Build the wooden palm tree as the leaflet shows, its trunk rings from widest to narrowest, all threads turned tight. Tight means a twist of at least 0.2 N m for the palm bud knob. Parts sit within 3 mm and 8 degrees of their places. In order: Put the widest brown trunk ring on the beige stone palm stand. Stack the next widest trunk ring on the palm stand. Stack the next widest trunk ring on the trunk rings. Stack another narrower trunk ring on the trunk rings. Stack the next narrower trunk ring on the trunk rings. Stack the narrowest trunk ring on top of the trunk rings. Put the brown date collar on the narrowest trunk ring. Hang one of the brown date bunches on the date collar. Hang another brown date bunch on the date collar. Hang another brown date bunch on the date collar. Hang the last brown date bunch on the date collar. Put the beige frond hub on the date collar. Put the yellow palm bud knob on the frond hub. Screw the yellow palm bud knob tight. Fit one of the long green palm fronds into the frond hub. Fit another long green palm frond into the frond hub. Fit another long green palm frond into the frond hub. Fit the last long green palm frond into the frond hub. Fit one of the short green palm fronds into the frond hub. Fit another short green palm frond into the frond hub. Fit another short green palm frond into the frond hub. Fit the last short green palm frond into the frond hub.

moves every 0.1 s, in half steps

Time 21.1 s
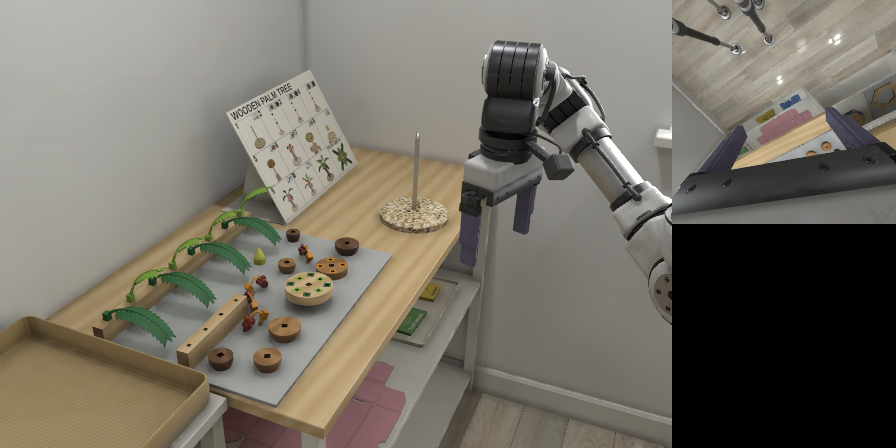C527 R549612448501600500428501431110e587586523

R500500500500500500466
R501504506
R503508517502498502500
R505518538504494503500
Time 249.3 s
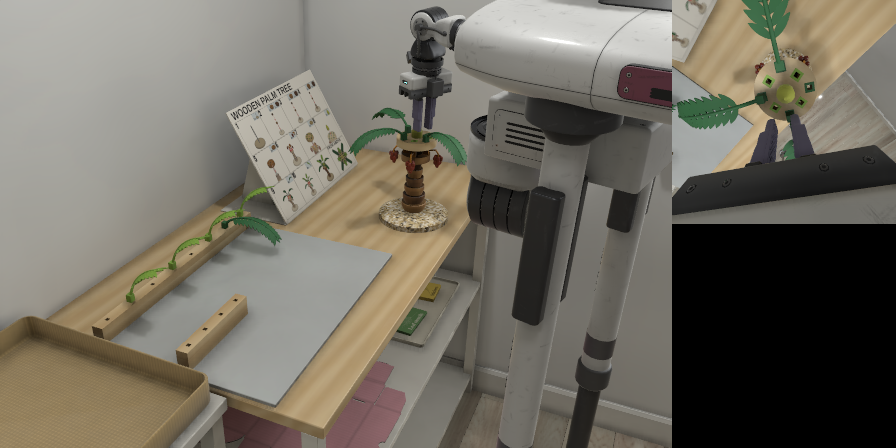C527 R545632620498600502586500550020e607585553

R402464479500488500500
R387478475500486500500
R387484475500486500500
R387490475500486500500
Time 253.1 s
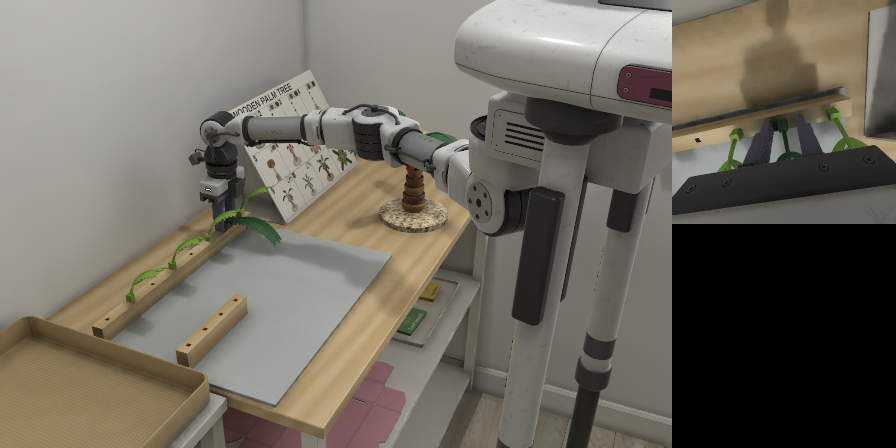C527 R434682597497600502543500590032e517612558

hold
hold
hold
hold
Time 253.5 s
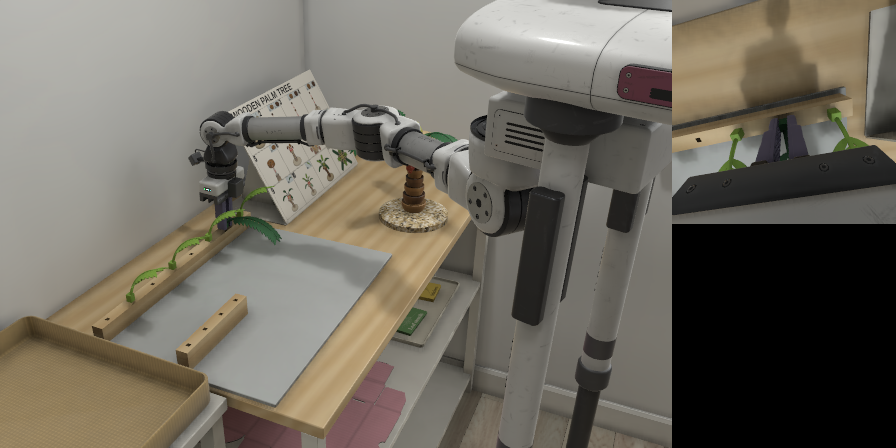C527 R434682597497600502543500590011e517612558

R500498502
R500486502
R502468502
R505438505500498500500
R514414513500496500500
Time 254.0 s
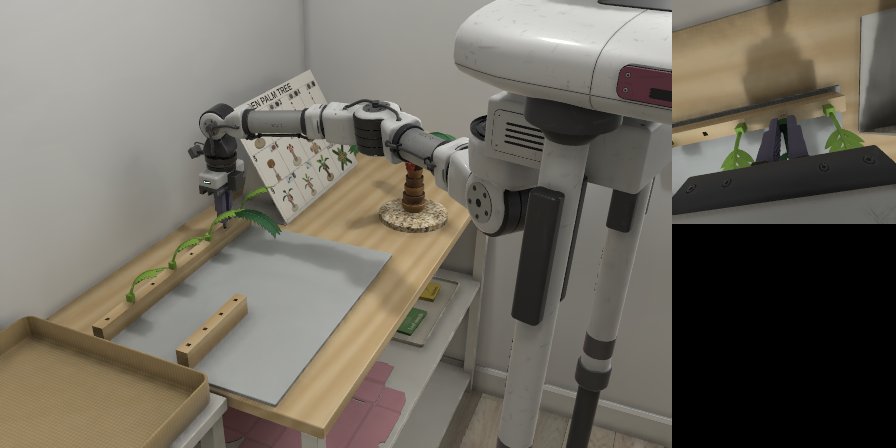C527 R434676598497600502542500591011e517609558

R533406529500490500500
R550412545500486500500
R563416553500484500500
R567418554498482498500
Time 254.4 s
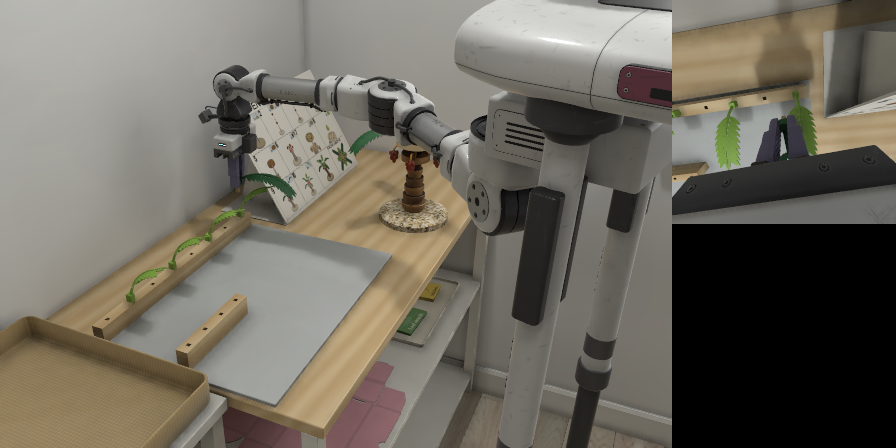C527 R444657606497600502535499594011e525599562

R569420551498482498500
R572422547500482498500
R579424544500482500500
R582424541500482500500
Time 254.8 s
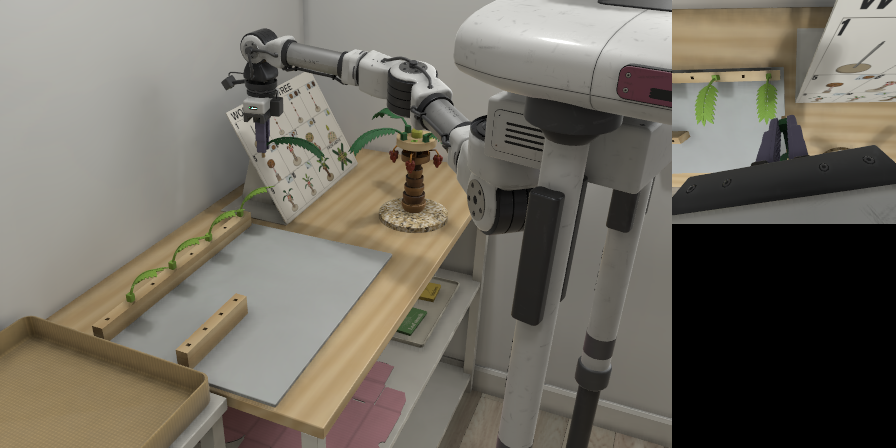C527 R459641616497600501522500598011e534591564

R586426538500482498500
R587426536500482498500
R589430534498482498500
R589430532498482500500
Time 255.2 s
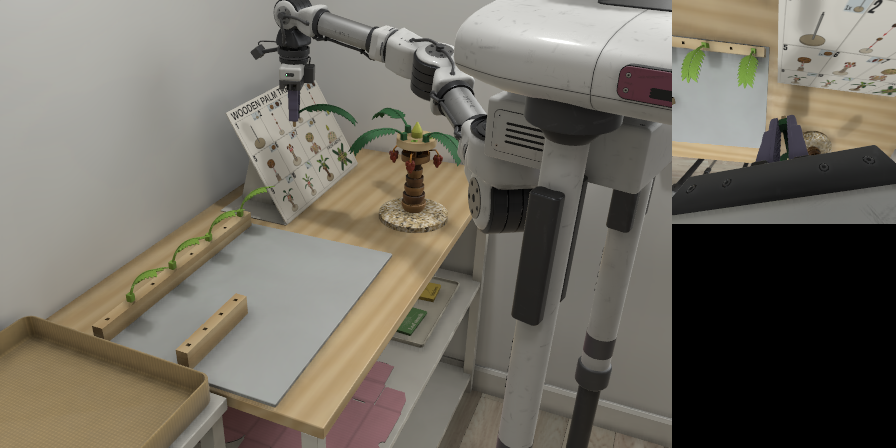C527 R477626623498600501509500600011e545584565

R592430531500482500500
R592432529500482498500
R595434527500482498500
R597440527500482498500
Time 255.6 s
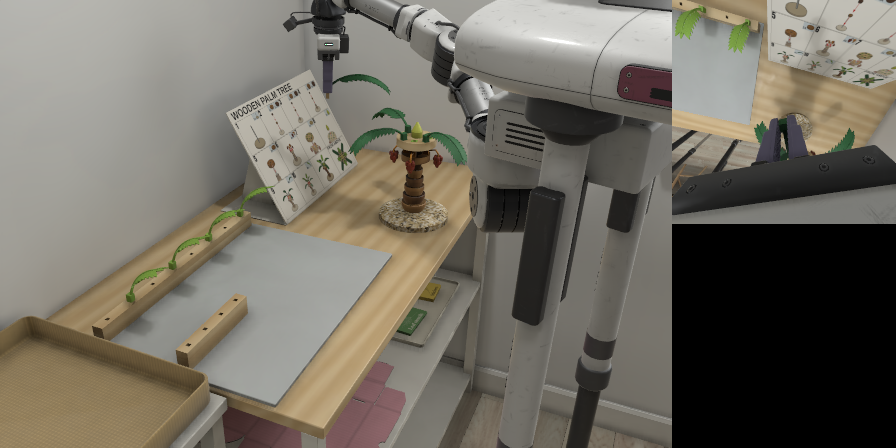C527 R496611629498600500496500600011e554578564

R603452527500480498500
R607466523500478498500
R614488521500476498500
R613510516500476498500
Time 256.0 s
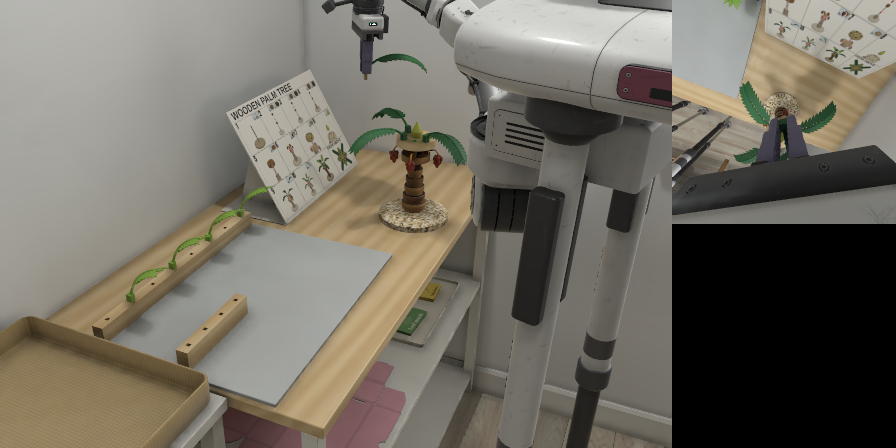C527 R518604634498600500480499598011e566574563

R608538511498476500500
R601558506498476500500
R589576501500478498500
R580586498500480498500
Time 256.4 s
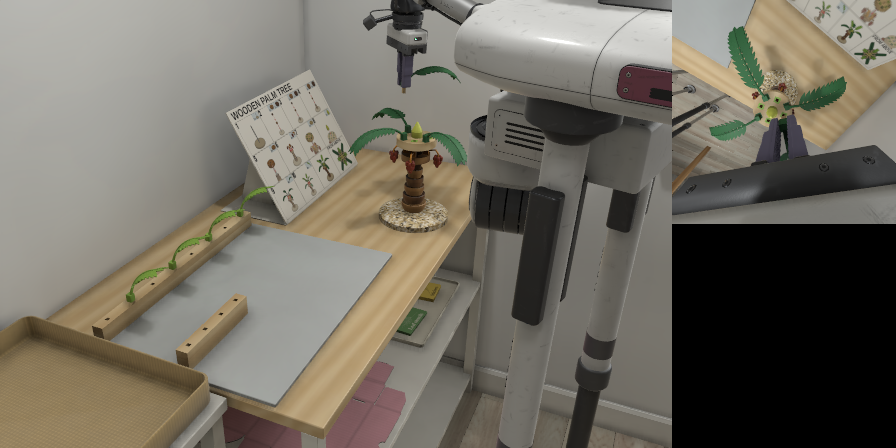C527 R539615635499600500464500593011e585580561

R569588493500482500500
R560582494500484500500
R544560494500490500500
R527538497500494500500
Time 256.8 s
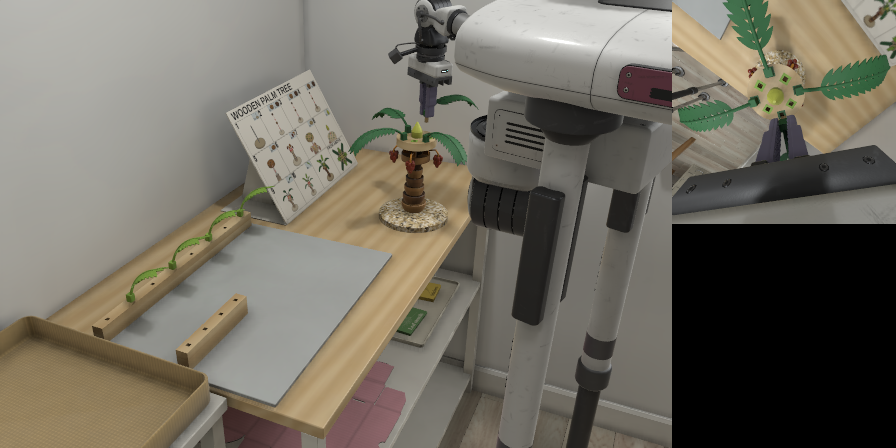C527 R551631633499600500454500589011e599588558

R513518498
hold
hold
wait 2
R500510500500498500500
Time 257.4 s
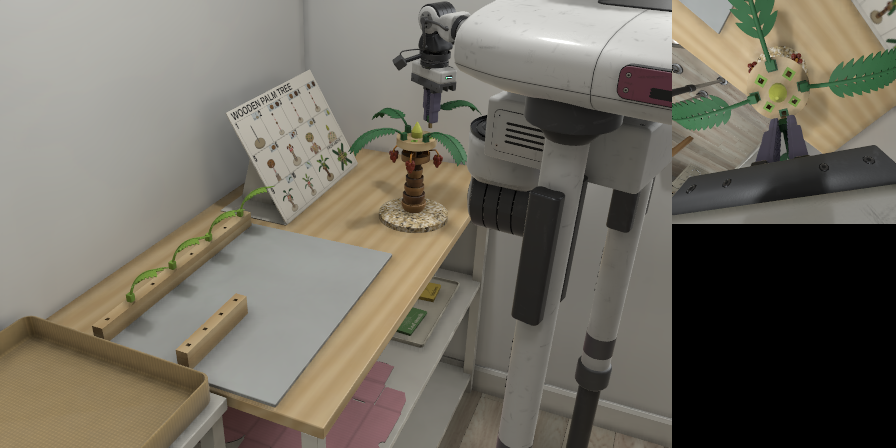C527 R553633633499600500453500588011e600589558

R498520500498498500500
R498520500
R498514500
R500512500
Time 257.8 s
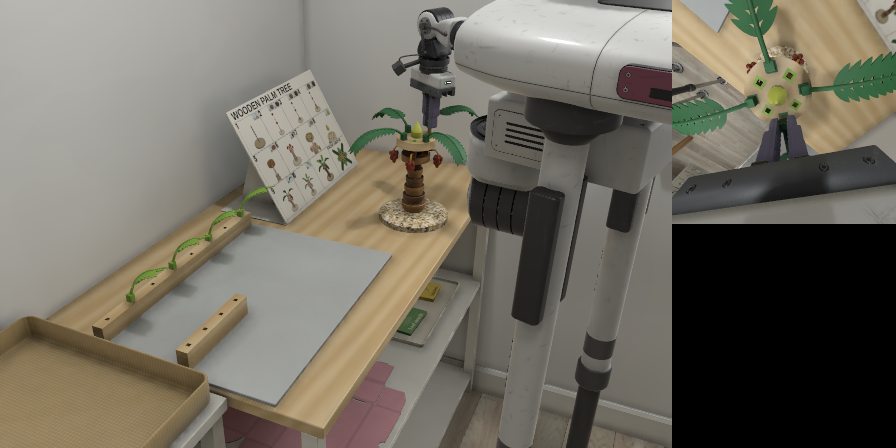C527 R553637633499600499452501588011e600590558

R502512500
hold
hold
R500500500
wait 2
R500504500
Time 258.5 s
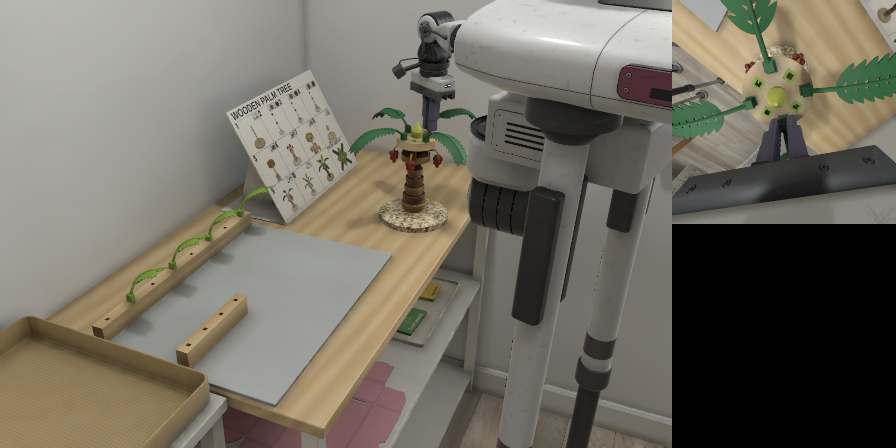C527 R553638633499600499452500588011e601591558

R500510500
R500512500
R500512500500500500510
R500508500500500500509
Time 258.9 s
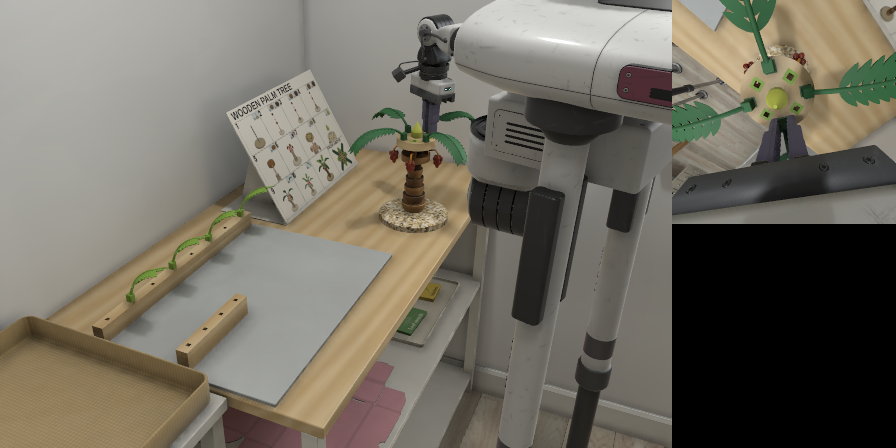C527 R553640633499600499452501588011e601592558

hold
hold
hold
hold
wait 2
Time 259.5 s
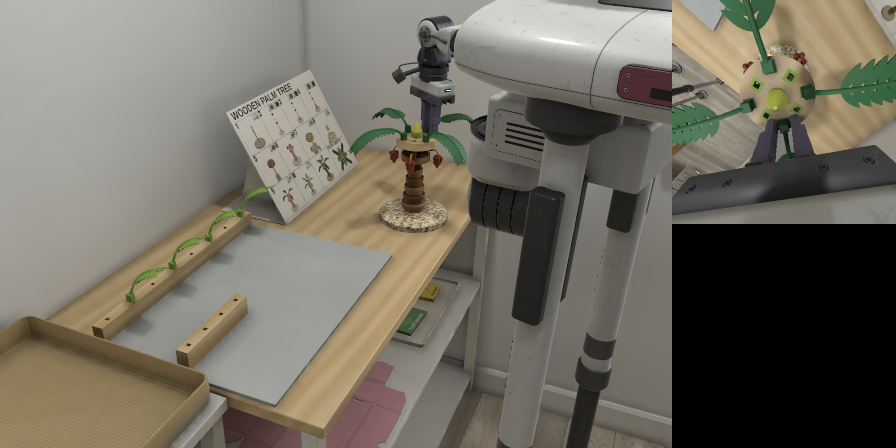C527 R553641633499600499452501588020e601593558

R500486500
R498468498
R484448489500502500500
R466438475500508500512
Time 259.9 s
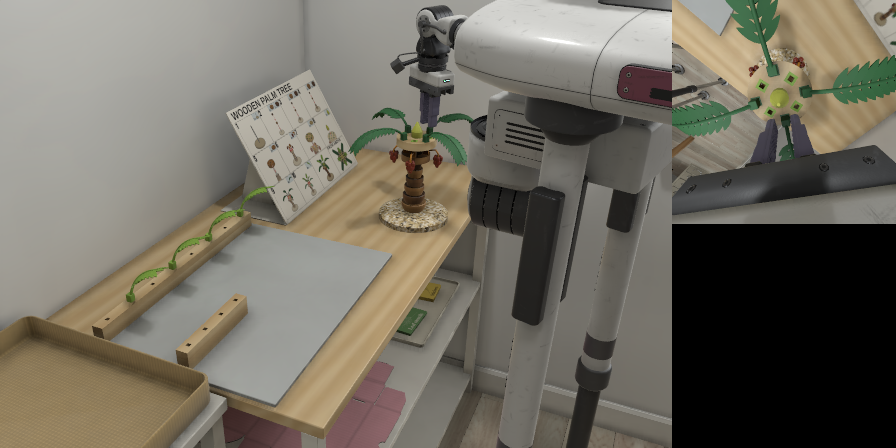C527 R551633632499600499453501588020e600590558

R442448456502514500500
R420464441500518500500
R404478438500522500500
R397484445500522500500
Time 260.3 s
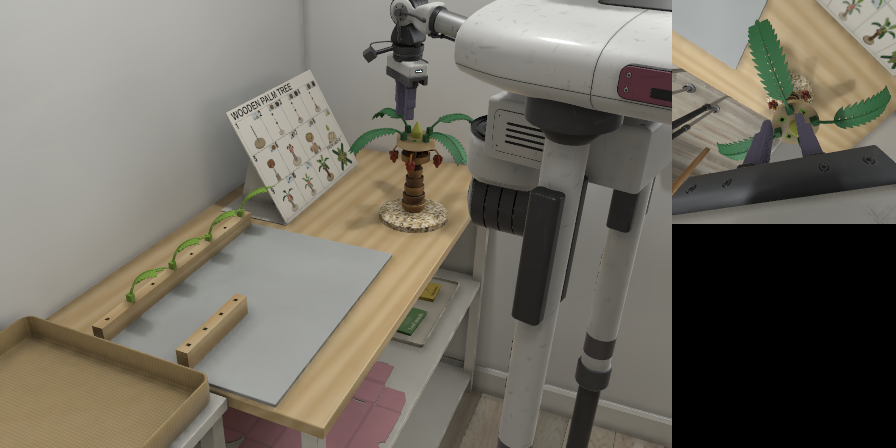C527 R537627622499600500463500593032e598584558

R393490454500522500500
R389492462498522500500
R386496467498522500500
R385498471500522500500
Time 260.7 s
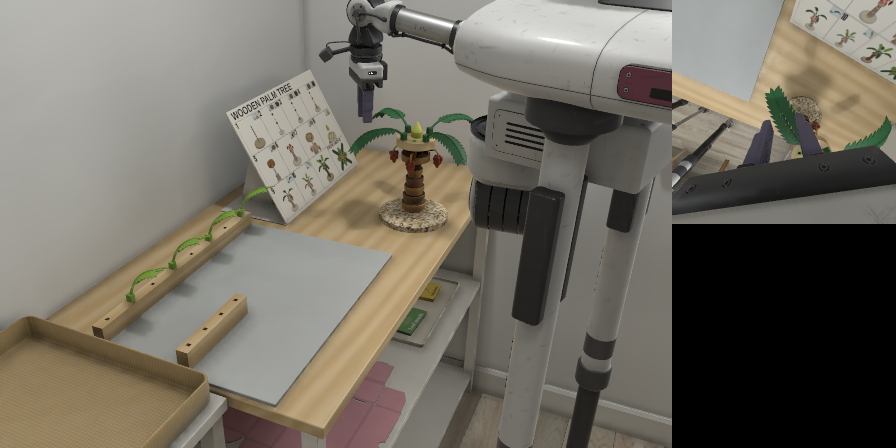C527 R511625613500600499481501598032e585581562

R385498473500522500500
R385502475500522500500
R386510479500522500500
R387520484502522500500
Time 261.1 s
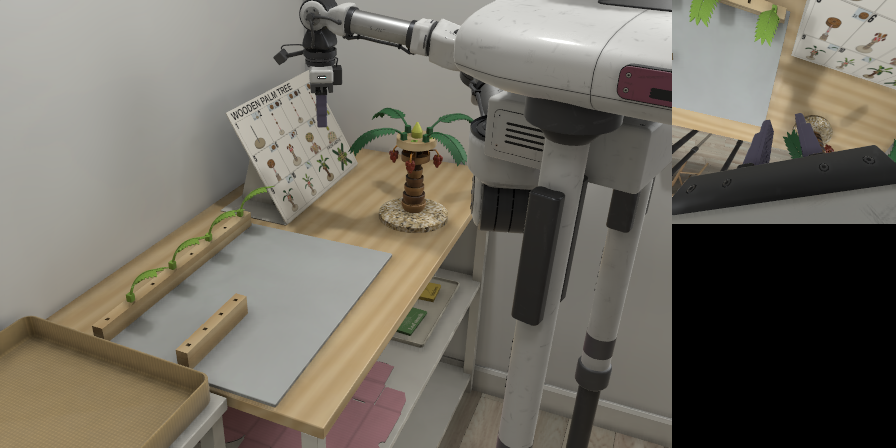C527 R487626608501600499497501600032e567580565

R390534488502524500500
R394546491500524500500
R401560497500524500500
R408572500500524500500
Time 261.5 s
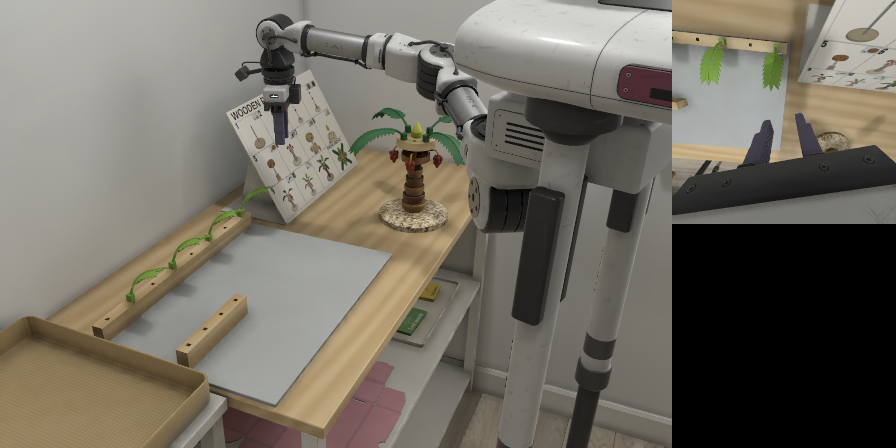C527 R466636607501600499514500599032e546585565

R417582506502524500500
R425590509502524500500
R432596513500524500500
R440598517500522500500
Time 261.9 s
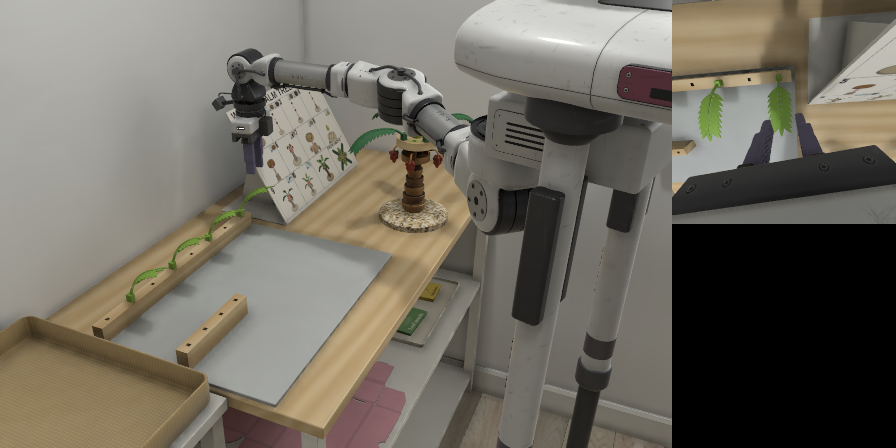C527 R452652609502600499529500596032e528596562

R446596516500520500500
R452588515502518500500
R465566511502512500500
R478542508502508500500
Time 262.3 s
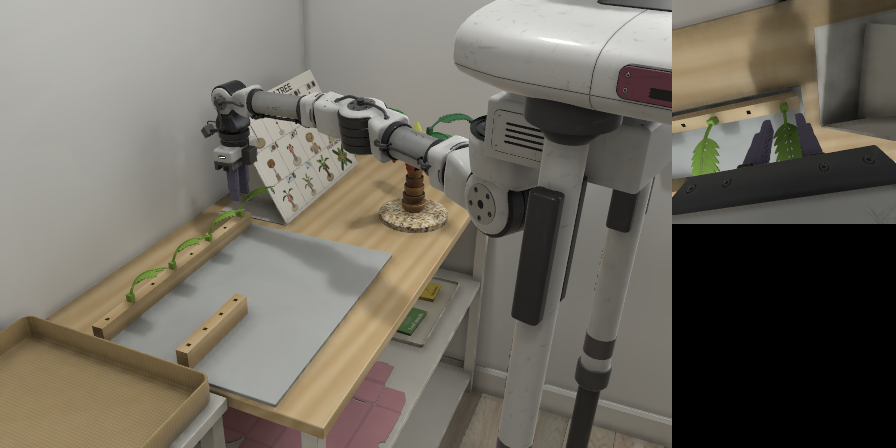C527 R442670611502600499541500591032e510607554

R491518506
hold
hold
hold
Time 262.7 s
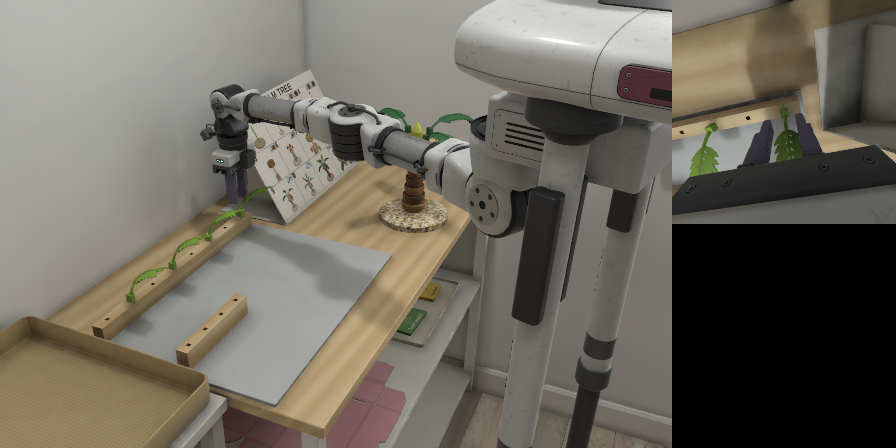C527 R441672612502600499542500591032e506609551

R500508502
R500518502500502500500
R500534500
R500544500
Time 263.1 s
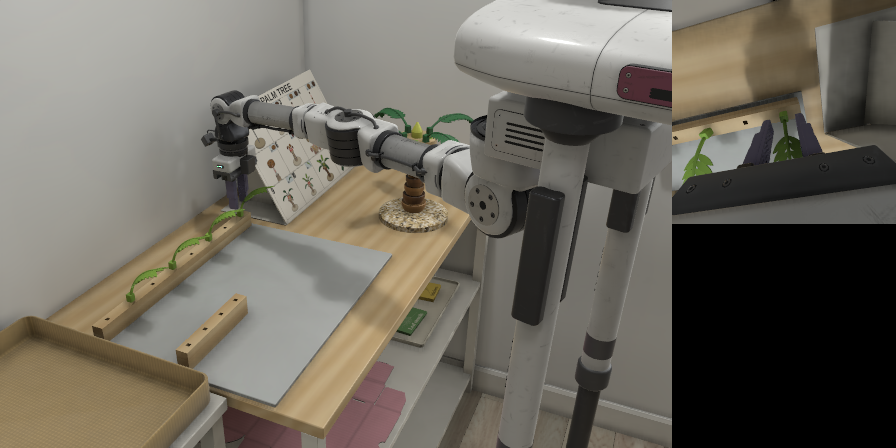C527 R441677612502600499543500590032e504611550

R500538500
R500526500
R502512502
hold
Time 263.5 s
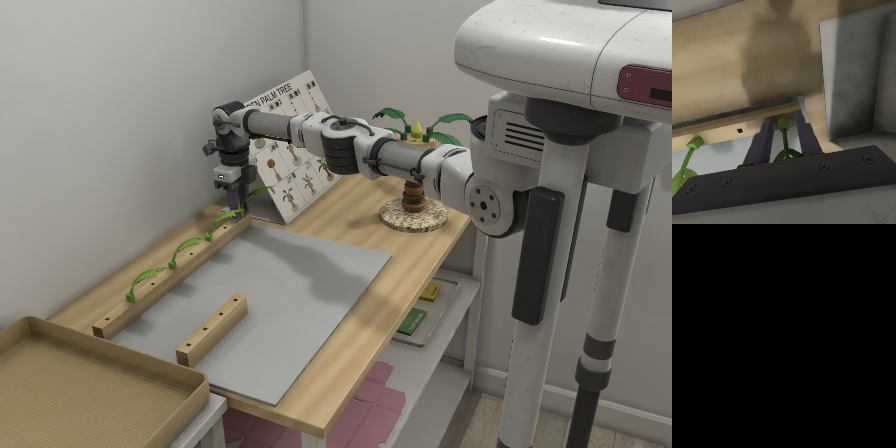C527 R441682612502600499543500590032e502615548

hold
hold
R500500500500500500468
hold
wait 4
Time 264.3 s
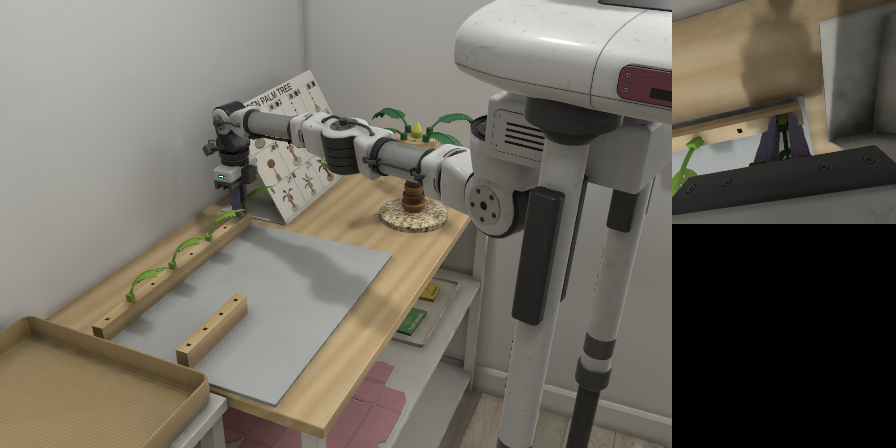C527 R441682612502600499543500590012e502615548

R500500500
hold
R500492500
R500480500
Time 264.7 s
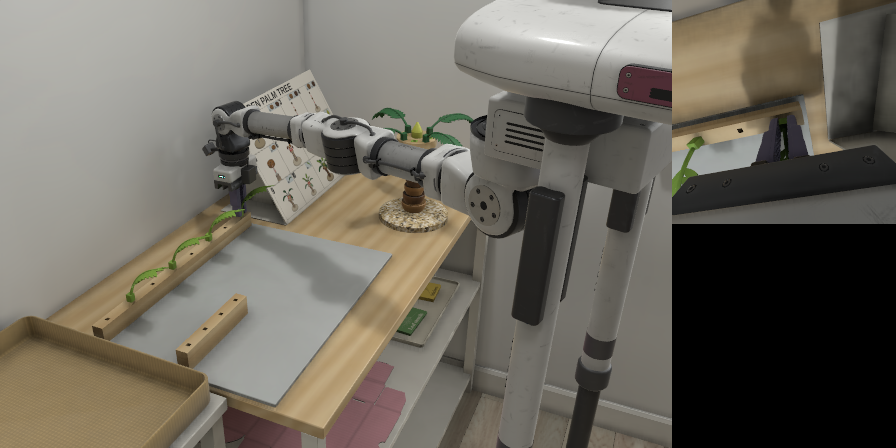C527 R441681612502600499543500590011e503614548

R502458500
R504432499
R518420493
R537426487
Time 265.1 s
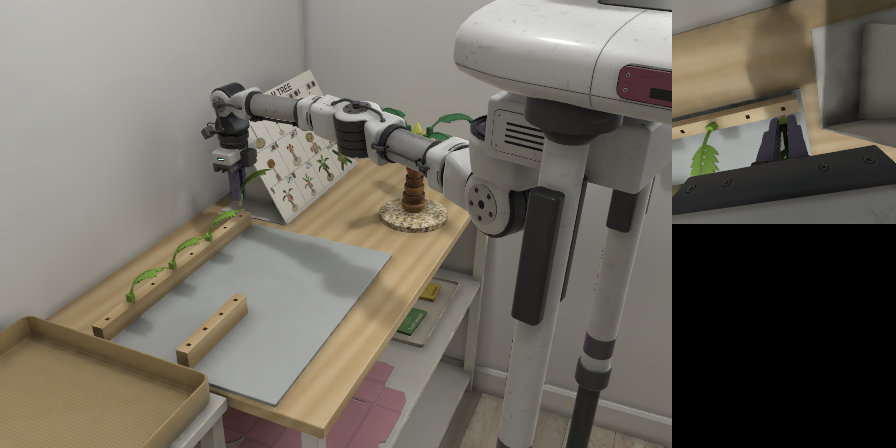C527 R441671612502600500543499590011e510607554

R554438484498498500500
R564436478498496500500
R572430476
R582426478498498500500
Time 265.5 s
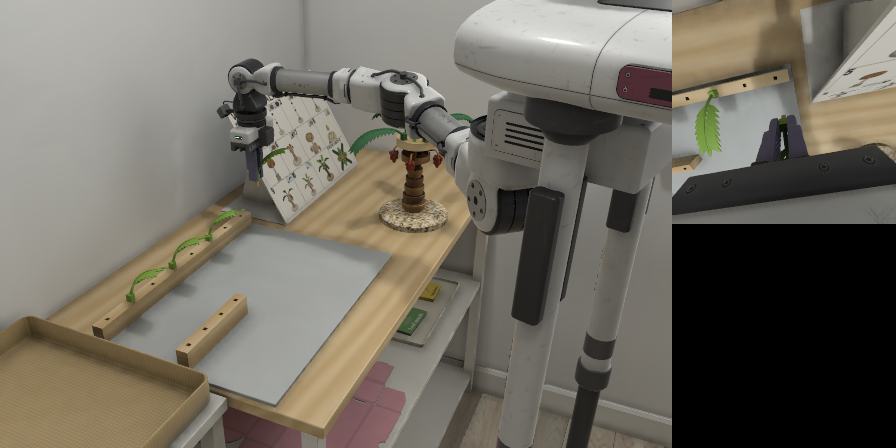C527 R454655607502600500541499591011e532596564

R587428485498496500500
R587430491
R589432495498496498500
R590432500
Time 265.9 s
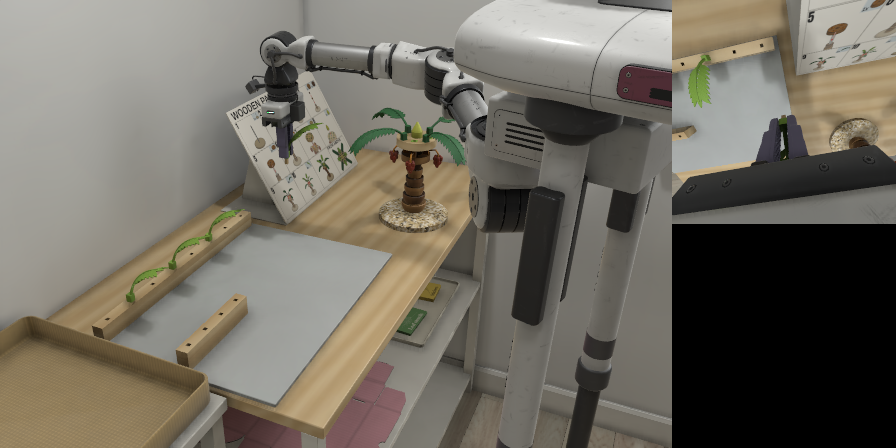C527 R473641605502600500539499592011e552587566

R591434504498496498500
R594436509
R594438511498496500500
R594438511498496500500
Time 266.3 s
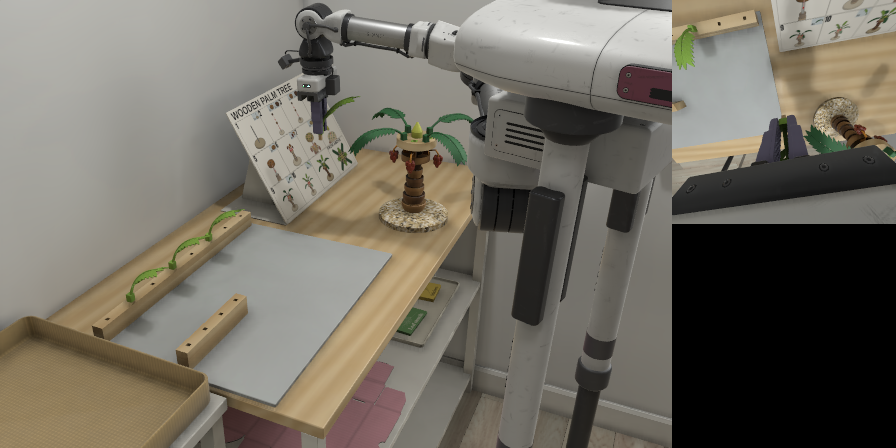C527 R492627606503600499537500593011e569579564

R593440512498496498500
R595446517
R598454520498496498500
R603468525
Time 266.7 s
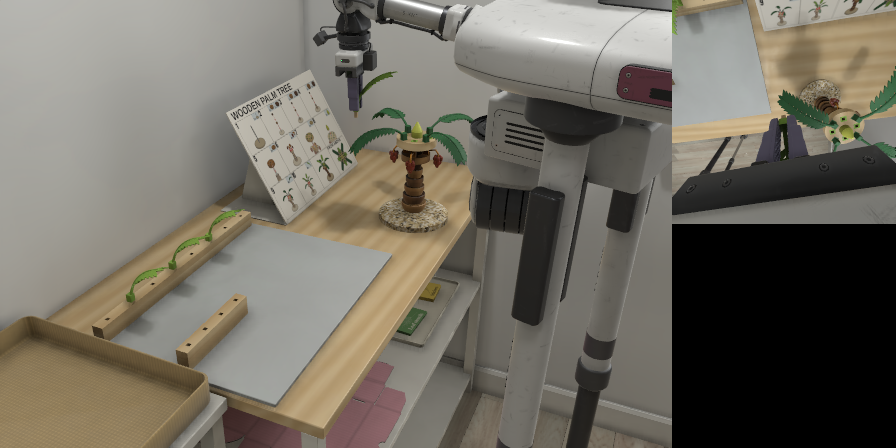C527 R511616609504600499535500594011e582574560

R607482527500496500500
R603502535500496498500
R600522538500494498500
R593542543
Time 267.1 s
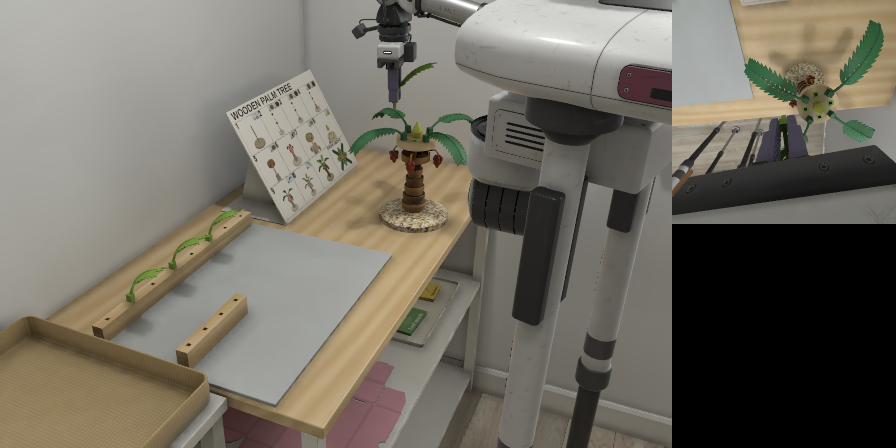C527 R533616616504600499531500595011e594575556

R585556543498496498500
R573564543
R560566538500498498500
R543554529502498500500
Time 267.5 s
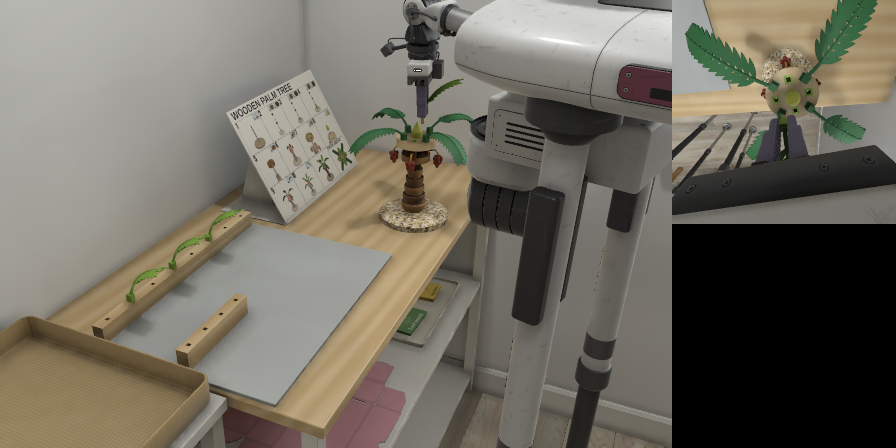C527 R548628624505600498529500596011e601582556

R527534520502498500500
R515516509
R504506503
hold
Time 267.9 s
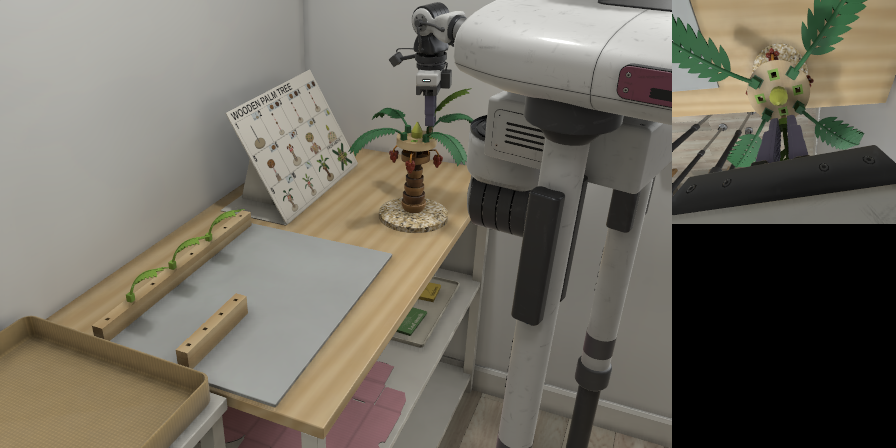C527 R552633627505600499529500596011e602585556

hold
R498510500500498502500
R498520500501498504500
R500522500
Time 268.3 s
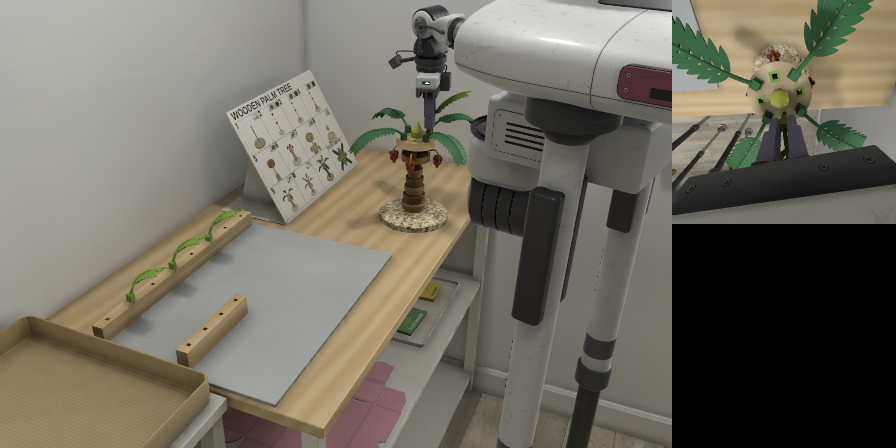C527 R552635627504600499528500596011e603586556

R500516500
R500512500
R500512500
hold
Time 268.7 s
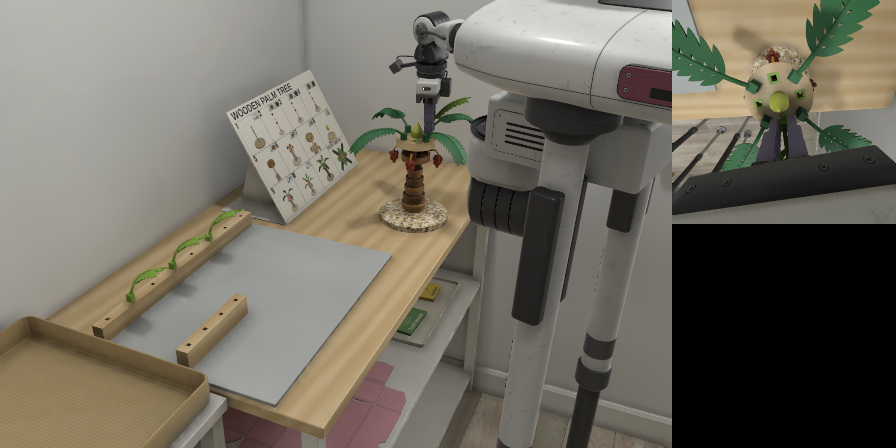C527 R552638627503600500528499596011e604587556

hold
hold
R500504500
R500510500
R500512500
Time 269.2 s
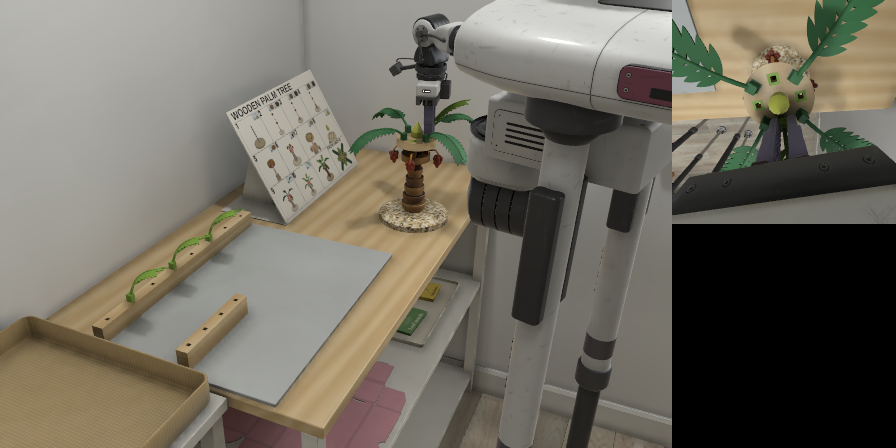C527 R552639627503600499528500596011e604588556

R500512500500500500510
R500508500500500500504
hold
hold
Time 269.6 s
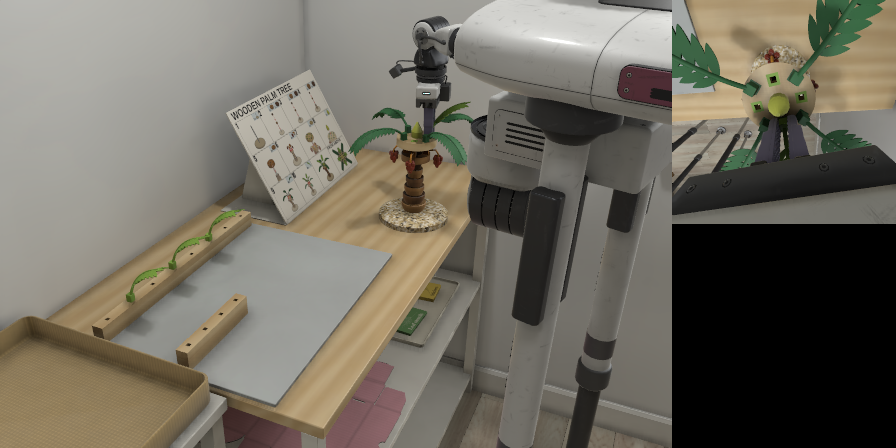C527 R552640627503600500528500596016e604589556

hold
hold
hold
R500490498
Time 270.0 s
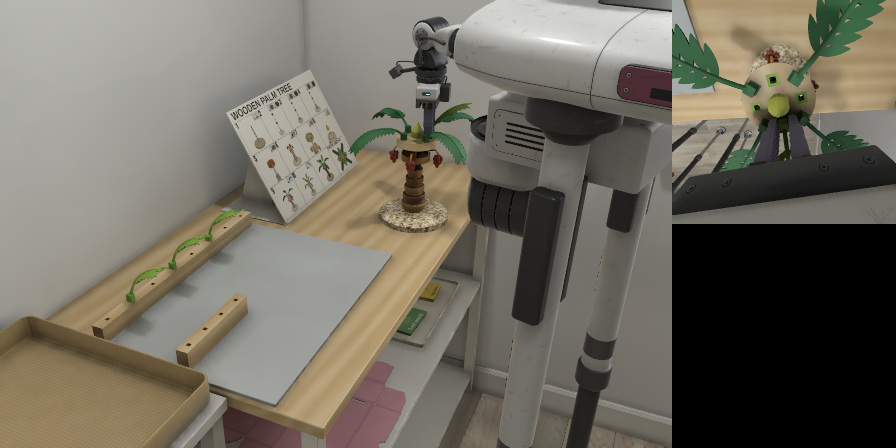C527 R552640627503600500528500596014e604589556

R498472500
R484444497
R464426495500500500517
R434428491500502500500
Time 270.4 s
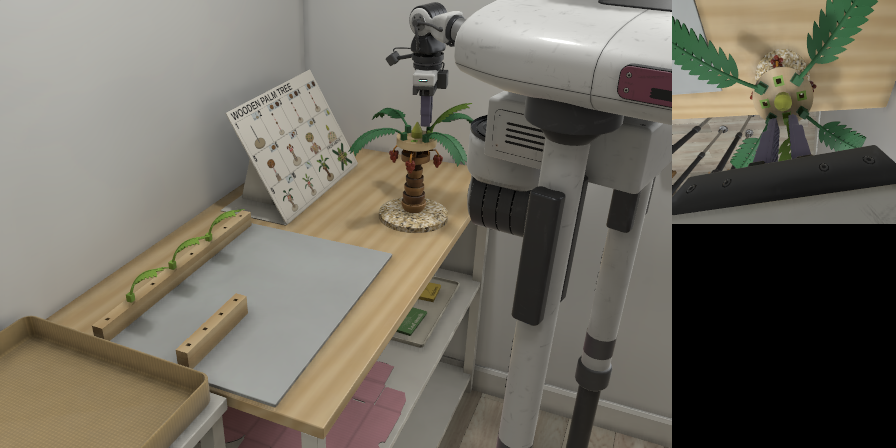C527 R549631626503600499528500596015e601584556

R411440486498502498500
R398448482498504498500
R394454479498504498500
R393470473
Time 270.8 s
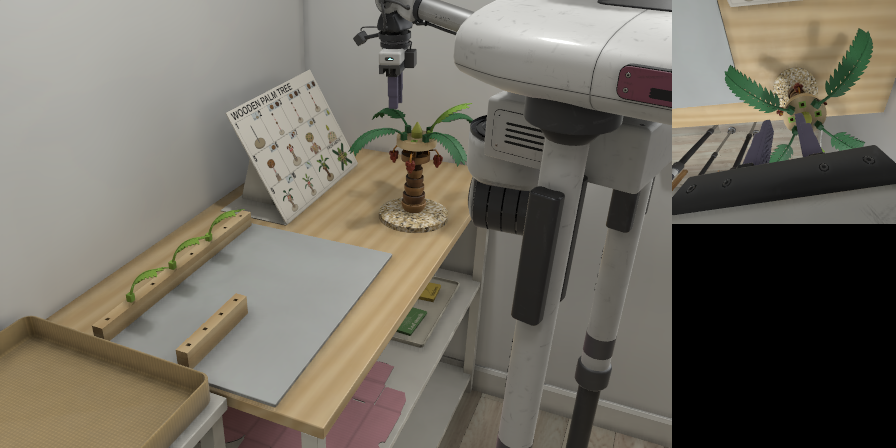C527 R529619623504600498530500595032e587578560

R391486466499502496500
R392502460499504496500
R392512458
R395522455500504498500
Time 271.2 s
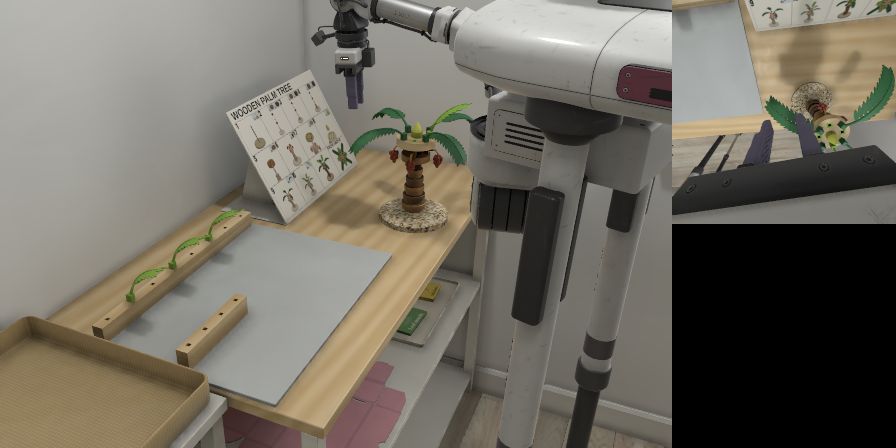C527 R509618617507600498532500595032e572576563

R397528453
R400534451498502498500
R402536450498502498500
R402540450498504498500
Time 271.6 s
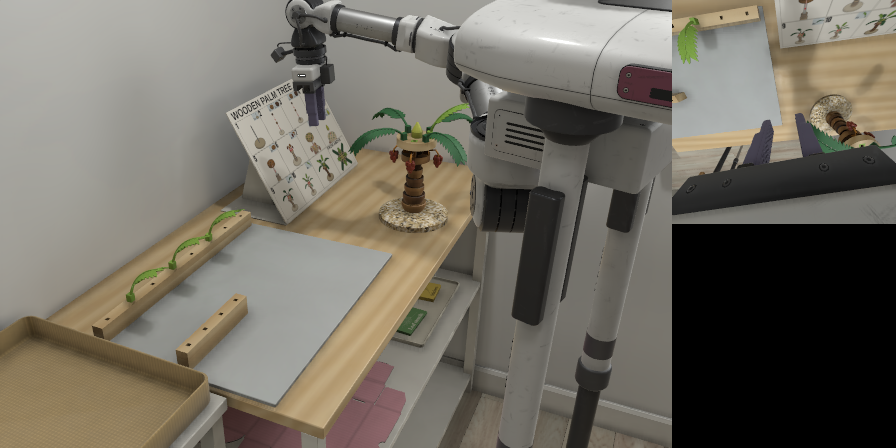C527 R485625606509600497534500594032e558579565

R404542448
R406546449498502498500
R409546447498502498500
R409546445498504498500
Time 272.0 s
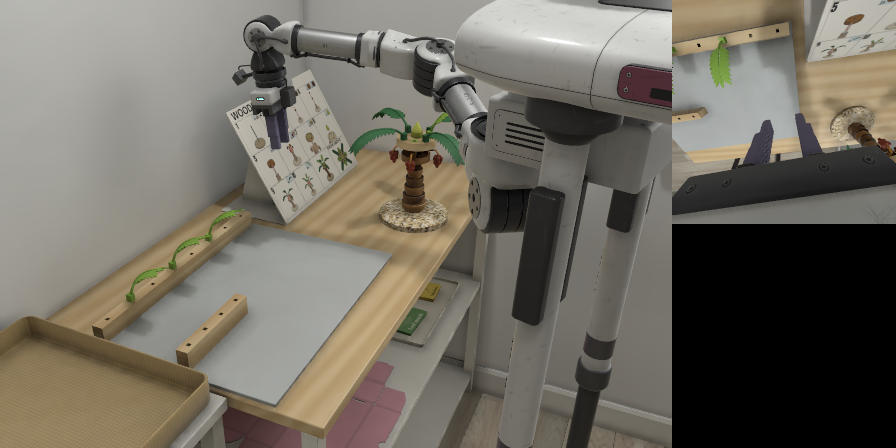C527 R466634595511599496536500593032e542583564

R411548444
R412550442500502500500
R414552440500504498500
R416554438
